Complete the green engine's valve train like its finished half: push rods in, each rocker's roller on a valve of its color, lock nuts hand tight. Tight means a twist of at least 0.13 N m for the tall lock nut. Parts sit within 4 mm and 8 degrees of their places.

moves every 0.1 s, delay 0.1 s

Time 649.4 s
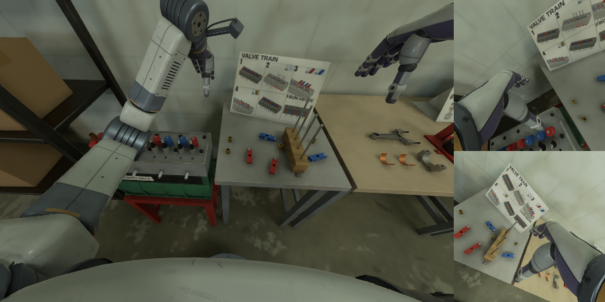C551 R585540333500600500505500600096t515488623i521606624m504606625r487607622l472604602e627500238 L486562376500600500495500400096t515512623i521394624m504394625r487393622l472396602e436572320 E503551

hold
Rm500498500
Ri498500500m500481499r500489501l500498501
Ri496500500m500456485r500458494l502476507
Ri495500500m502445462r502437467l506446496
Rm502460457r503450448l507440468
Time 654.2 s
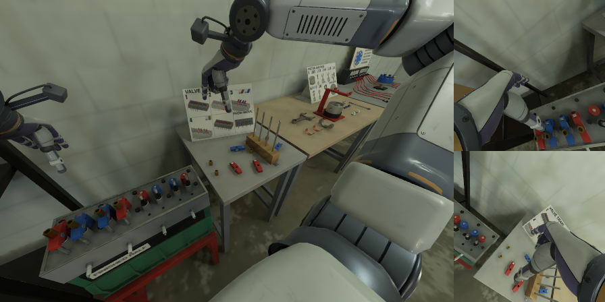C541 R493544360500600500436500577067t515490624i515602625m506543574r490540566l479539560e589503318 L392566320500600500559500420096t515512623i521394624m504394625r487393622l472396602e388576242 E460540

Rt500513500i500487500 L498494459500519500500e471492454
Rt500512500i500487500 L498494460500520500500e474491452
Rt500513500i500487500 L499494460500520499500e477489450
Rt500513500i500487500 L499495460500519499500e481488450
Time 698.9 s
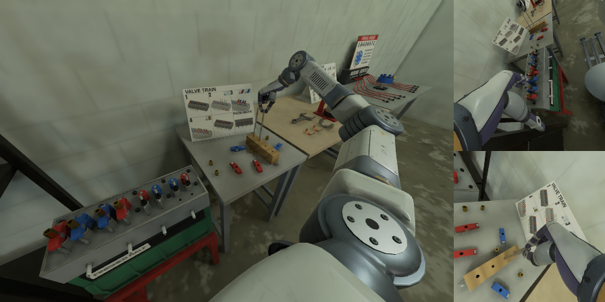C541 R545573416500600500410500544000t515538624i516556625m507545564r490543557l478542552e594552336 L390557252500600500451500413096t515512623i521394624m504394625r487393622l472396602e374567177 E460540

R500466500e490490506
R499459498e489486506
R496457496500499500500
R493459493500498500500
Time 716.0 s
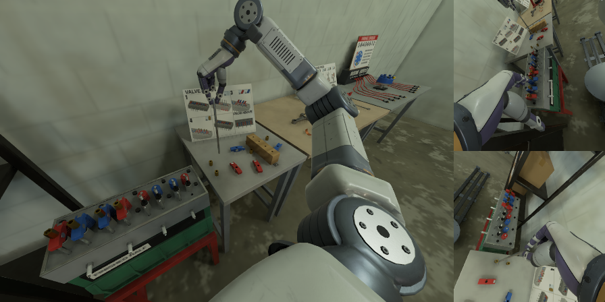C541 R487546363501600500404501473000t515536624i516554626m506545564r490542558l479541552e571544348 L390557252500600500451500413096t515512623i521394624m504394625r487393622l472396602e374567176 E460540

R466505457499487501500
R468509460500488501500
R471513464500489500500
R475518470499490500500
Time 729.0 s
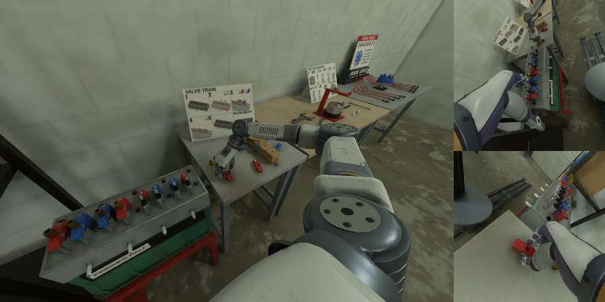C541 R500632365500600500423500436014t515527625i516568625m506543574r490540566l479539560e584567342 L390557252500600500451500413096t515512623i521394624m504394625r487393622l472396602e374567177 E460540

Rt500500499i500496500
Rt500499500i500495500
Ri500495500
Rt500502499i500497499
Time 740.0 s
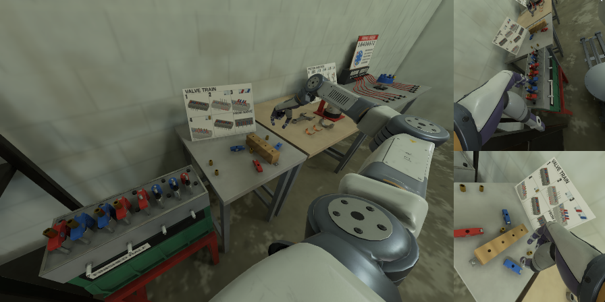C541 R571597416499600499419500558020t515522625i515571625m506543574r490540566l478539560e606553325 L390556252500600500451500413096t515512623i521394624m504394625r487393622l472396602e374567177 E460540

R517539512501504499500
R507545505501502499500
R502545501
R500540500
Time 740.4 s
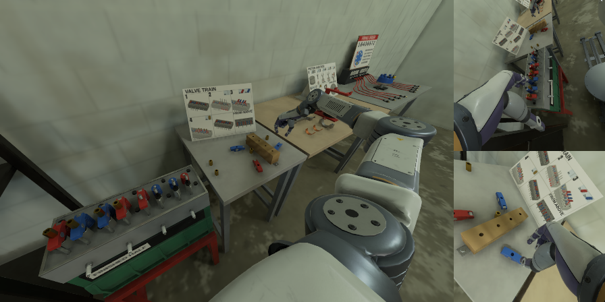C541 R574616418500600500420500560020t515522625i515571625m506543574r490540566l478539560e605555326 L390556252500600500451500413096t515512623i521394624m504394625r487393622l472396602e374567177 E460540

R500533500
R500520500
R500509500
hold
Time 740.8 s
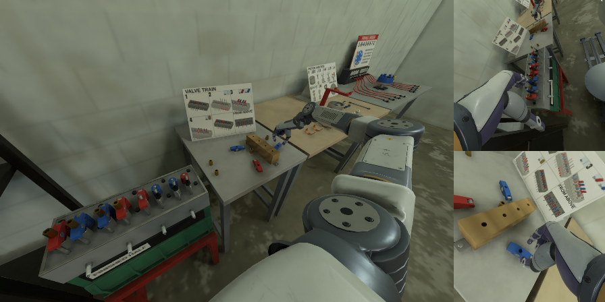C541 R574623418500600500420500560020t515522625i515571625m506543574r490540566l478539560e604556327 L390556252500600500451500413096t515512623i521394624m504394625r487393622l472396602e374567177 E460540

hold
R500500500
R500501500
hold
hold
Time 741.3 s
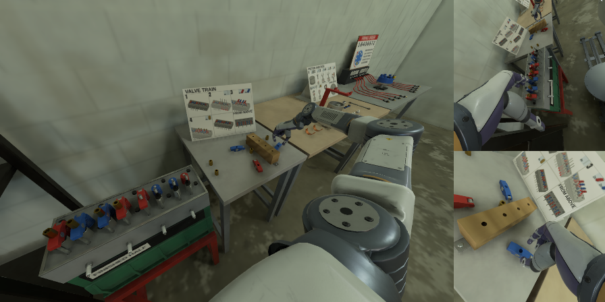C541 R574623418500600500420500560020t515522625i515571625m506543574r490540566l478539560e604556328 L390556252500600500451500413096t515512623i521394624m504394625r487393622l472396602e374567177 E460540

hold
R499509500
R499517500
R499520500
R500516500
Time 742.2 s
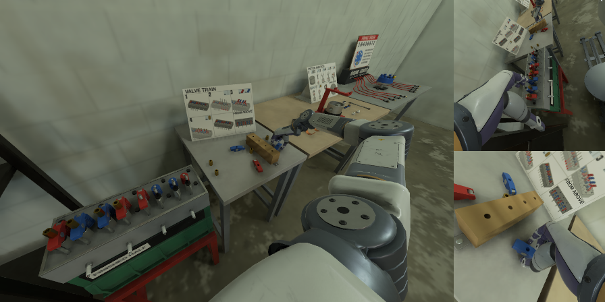C541 R573631418500600500420500560020t515522625i515571625m506543574r490540566l478539560e602558329 L390556252500600500451500413096t515512623i521394624m504394625r487393622l472396602e374567177 E460540

hold
Rt500506500
Rt500505500i500496500
Rt500505500
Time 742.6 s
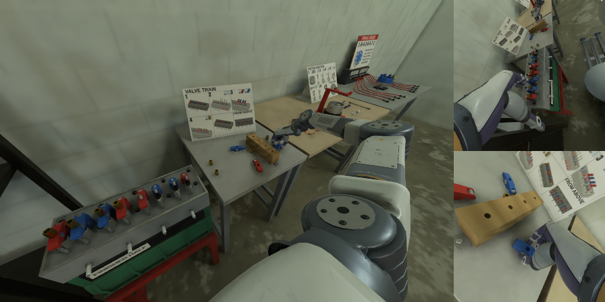C541 R573631418500600500420500560011t515529625i516567625m506543574r490540566l478539560e602558329 L390556252500600500451500413096t515512623i521394624m504394625r487393622l472396602e374567177 E460540

Rt500500499i500496500
Ri500496500
Rt500504499i500498499
Rt501512497i501491497m500501499r500500498l501501498
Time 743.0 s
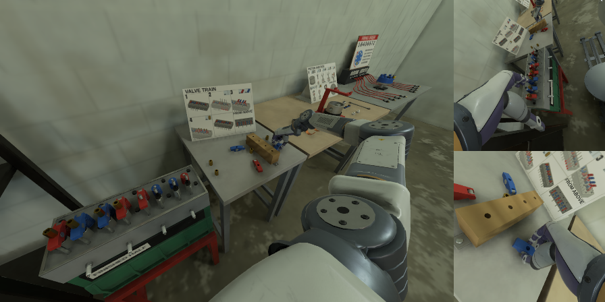C541 R573631418500600500420500560010t515529624i516564626m506543574r490540566l478539560e602558329 L390556252500600500451500413096t515512623i521394624m504394625r487393622l472396602e374567177 E460540

Rt501520495i502485495m501500497r500500497
Rt501520494i502482494r500500497l501501497
Rm500500497r500500497
Rt502518494i503481494m500500497r500500497l500500498
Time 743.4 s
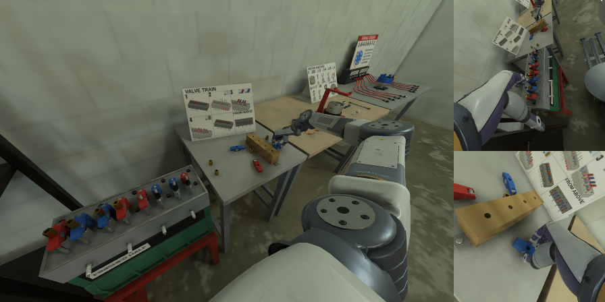C541 R573631418500600500420500560006t515533624i515564625m507543571r490540563l479540557e602558329 L390556252500600500451500413096t515512623i521394624m504394625r487393622l472396602e374567177 E460540

Rm500500497r500500497l500500498
Rm500500497r500500497l500500498
R500498500
R500490500m500500497r500501497l500501498
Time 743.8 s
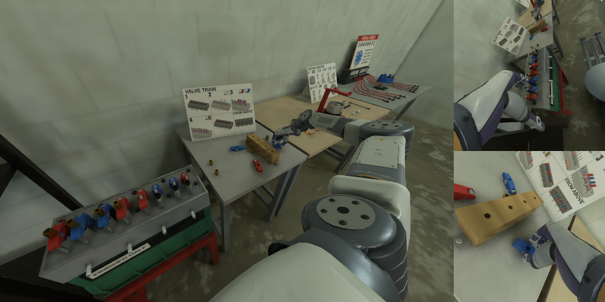C541 R573631418500600500420500560006t515533624i516564625m507544567r490540560l479540554e602558329 L390556252500600500451500413096t515512623i521394624m504394625r487393622l472396602e374567177 E460540

R500479500
R500463500m500500497l500501498
R500450500m500501498r499501498l500501498
R499445500
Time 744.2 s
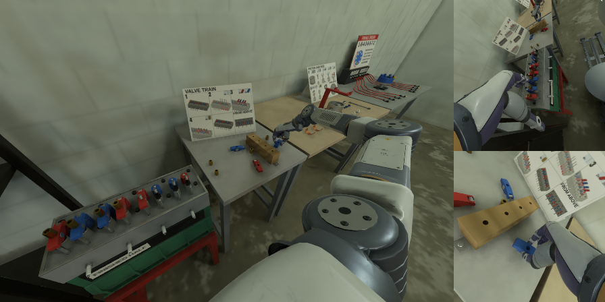C541 R573620418500600500420500560006t515533624i516564625m507544564r490541557l478541552e605555326 L390556252500600500451500413096t515512623i521394624m504394625r487393622l472396602e374567177 E460540

R497444498
R488448492499497500500m500501499r500502500
R478454486499494500500
R466468478500491501500
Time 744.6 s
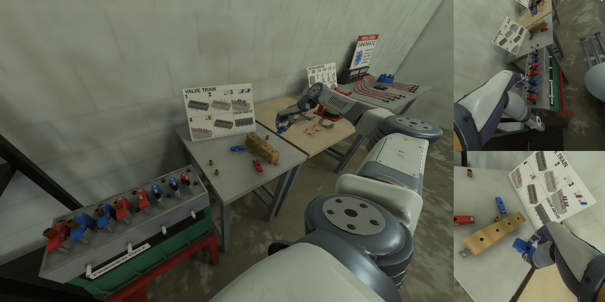C541 R568595415500600500418500557007t515533624i516564625m507545562r490543556l478542551e606553324 L390556252500600500451500413096t515512623i521394624m504394625r487393622l472396602e374567177 E460540

R458482472500489501500
R453492468500487500500
R453497469500487500500
R452500469499487501500
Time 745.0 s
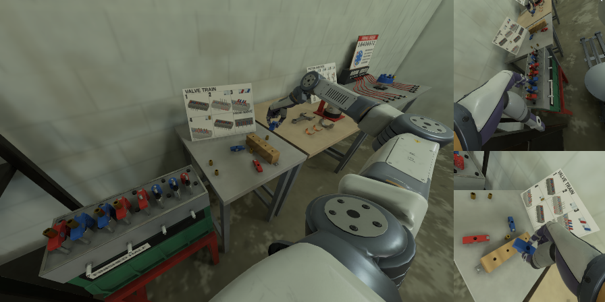C541 R550590402500600501409500542007t515533624i516564625m507545562r490543556l478542551e608551322 L390556252500600500451500413096t515512623i521394624m504394625r487393622l472396602e374567177 E460540

R451500468499487501500
R451499468499487501500
R452498469500488501500
R452498468500488501500
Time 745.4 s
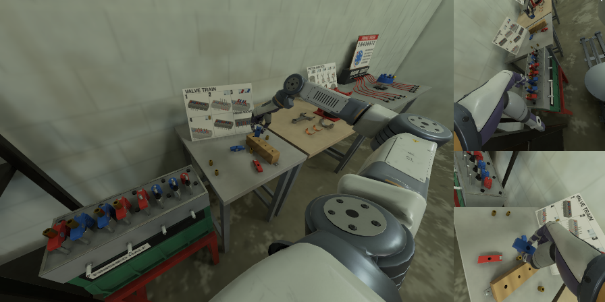C541 R532590390500600500403500526007t515533624i516564625m507545562r490543556l478542551e606552325 L390556252500600500451500413096t515512623i521394624m504394625r487393622l472396602e374567177 E460540

R452499468500488501500
R452499468499487501500
R452499468499487501500
R453499469500487501500e479506520
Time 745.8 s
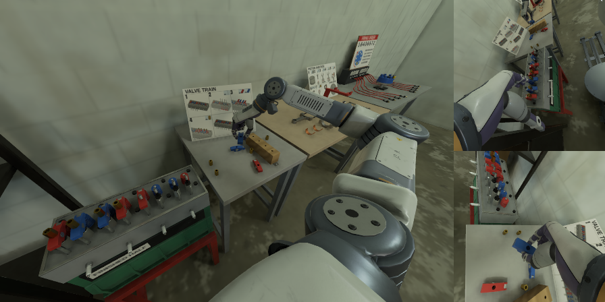C541 R511590376499600499400499508007t515533624i516564625m507545562r490543556l478542551e600556331 L390556252500600500451500413096t515512623i521394624m504394625r487393622l472396602e374567177 E460540

R452498469500487501500e475505522
R452498469500488501500e471507522
R452499468500488500500e467507523
R452499468500488500500
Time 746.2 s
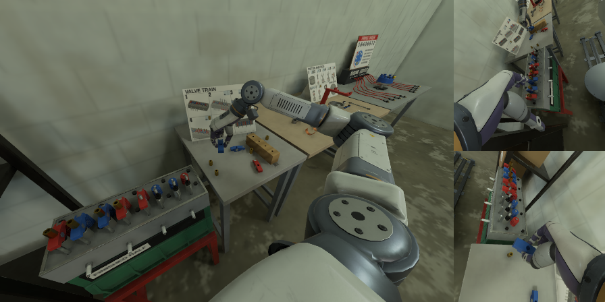C541 R491589363498600499401498490007t515533624i516564625m507545562r490543556l478542551e588558341 L390556252500600500451500413096t515512623i521394624m504394625r487393622l472396602e374567177 E460540

R452498468500487501500
R452498468500487501500
R453499469500488501500
R453499469500488501500e454504515
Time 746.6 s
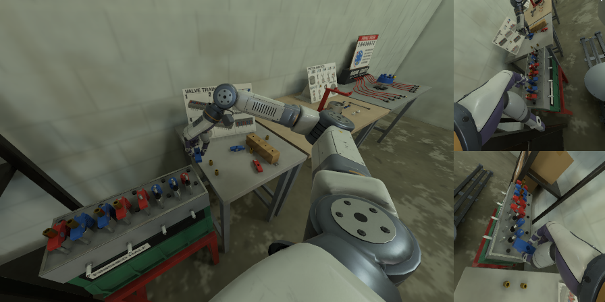C541 R471588349498600499404498471007t515533624i516564625m507545562r490543556l478542551e569561349 L390556252500600500451500413096t515512623i521394624m504394625r487393622l472396602e374567177 E460540

R452499468500487501500e450501513
R452498468501487501500
R454500470501488501500
R462504475500490501500
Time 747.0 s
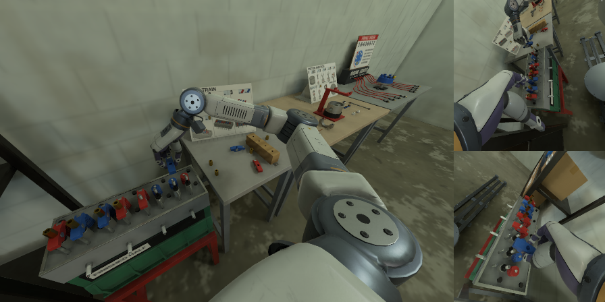C541 R450588336497600500412497454007t515533624i516564625m507545562r490543556l478542551e547562353 L390556252500600500451500413096t515512623i521394624m504394625r487393622l472396602e374567177 E460540

R473511481500493500500
R485517489500496500500
R494520496
R499520499
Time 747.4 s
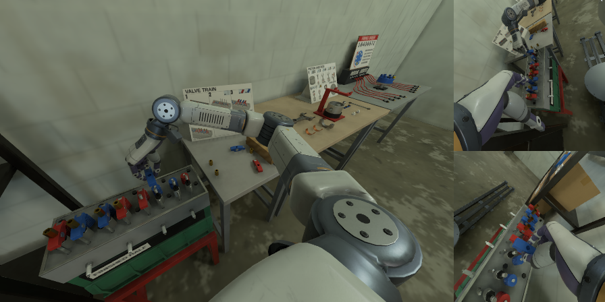C541 R440594329498600499416498445007t515533624i516564625m507545562r490543556l478542551e539566353 L390556252500600500451500413096t515512623i521394624m504394625r487393622l472396602e374567177 E460540

R500518500500500501500
R500511500
R500506500e501500500
Re502496501
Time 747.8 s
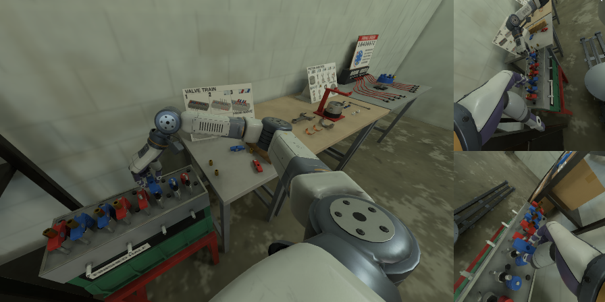C541 R440600329497600499416497445007t515533624i516564625m507545562r490543556l478542551e539568353 L390556252500600500451500413096t515512623i521394624m504394625r487393622l472396602e374567177 E460540

R500500500
hold
hold
hold
R500503500500502498500
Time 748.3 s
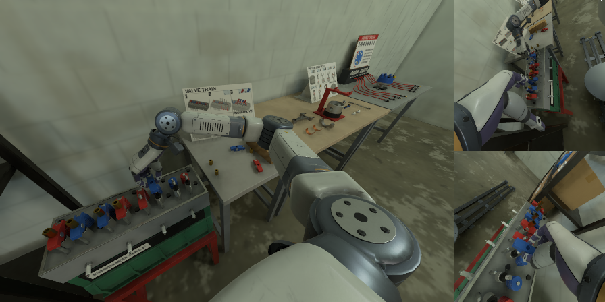C541 R440600329497600499416497445007t515533624i516564625m507545562r490543556l478542551e540567353 L390556252500600500451500413096t515512623i521394624m504394625r487393622l472396602e374567177 E460540

R499505500501503497500
R499506500
R500505500501501499500
R500504500
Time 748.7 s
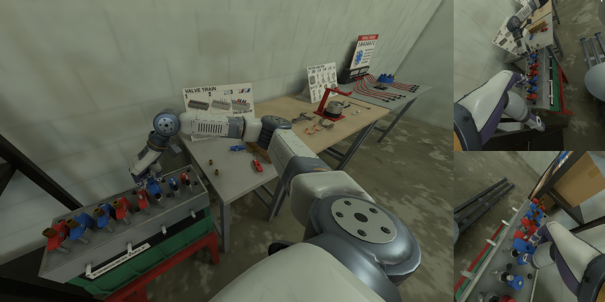C541 R440602329500600500415500448007t515533624i516564625m507545562r490543556l478542551e539567353 L390556252500600500451500413096t515512623i521394624m504394625r487393622l472396602e374567177 E460540

R500503500
R500503500
hold
hold
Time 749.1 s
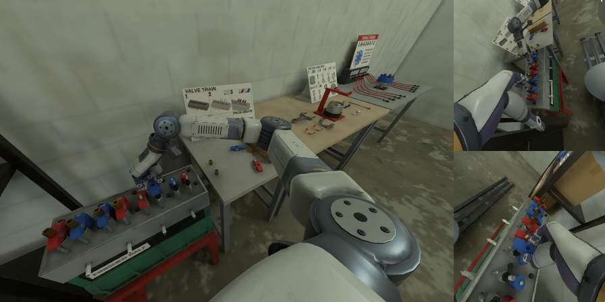C541 R440604329500600501415500448007t515533624i516564625m507545562r490543556l478542551e539568353 L390556252500600500451500413096t515512623i521394624m504394625r487393622l472396602e374567177 E460540

hold
hold
R500507500
R500514500
R501518500
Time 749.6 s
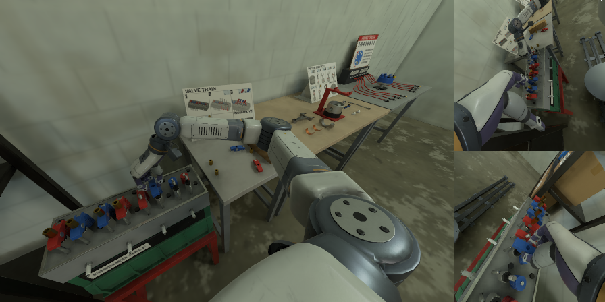C541 R440607329500600501414500448007t515533624i516564625m507545562r490543556l478542551e539569353 L390556252500600500451500413096t515512623i521394624m504394625r487393622l472396602e374567177 E460540

R500516500
R500511500t503519493i503483494
R500506500
R500503500
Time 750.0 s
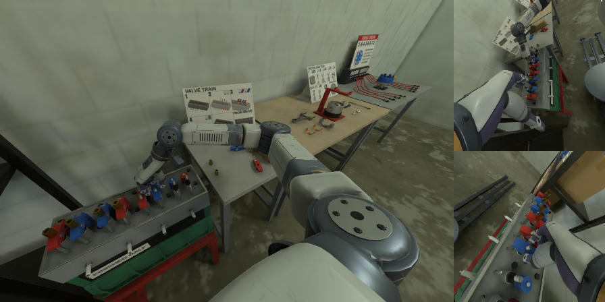C541 R440612329500600501415500448007t515533624i516564625m507545562r490543556l478542551e540572352 L390556252500600500451500413096t515512623i521394624m504394625r487393622l472396602e374567177 E460540

R500503499
hold
hold
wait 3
R500501500t501509497i500491497
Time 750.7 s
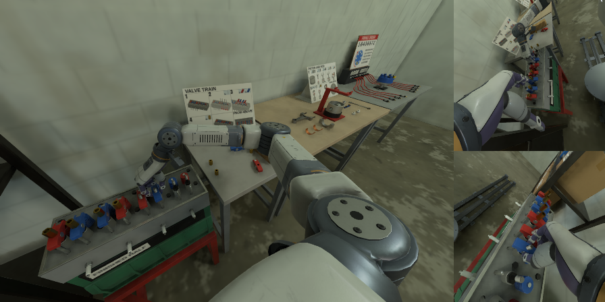C541 R440612329500600501414500448007t515533624i516564625m507545562r490543556l478542551e540572352 L390556252500600500451500413096t515512623i521394624m504394625r487393622l472396602e374567177 E460540

Rt501500500i500499500
Rt500498500i500502500
R500499500500499500500t500496500i501504500
R500491500t500493500i500506500m500499503r500499502l500499501
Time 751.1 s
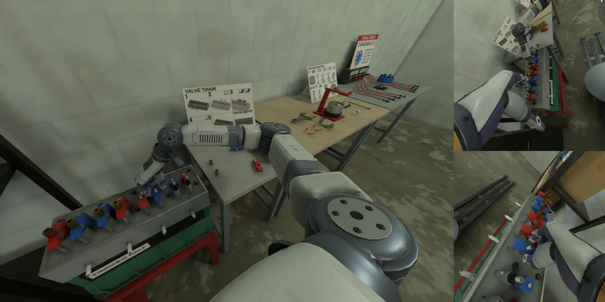C541 R440613329500600501415500448010t515531624i516566625m507545562r490543556l478542551e539572352 L390556252500600500451500413096t515512623i521394624m504394625r487393622l472396602e374567177 E460540

R500480500500501500500m500499506r500498506l500500503
R500466500i499501500r500499504l500499504
R502459502500502500500t500497500i499501500m500500506r500497504l501497504
R510461511500507500500m500500506r500498504l501498505
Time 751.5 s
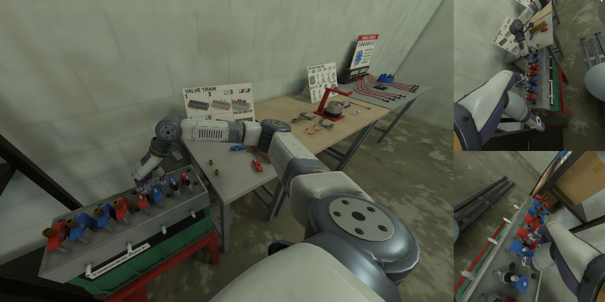C541 R440602329500600501414500449018t515524624i516571625m507544568r490542561l478541555e539567353 L390556252500600500451500413096t515512623i521394624m504394625r487393622l472396602e374567177 E460540

R519470521500513500500e523481502
R525482528500517500500
R527494529500518500500m499500501r500500502l500500501
R527500531500519500500
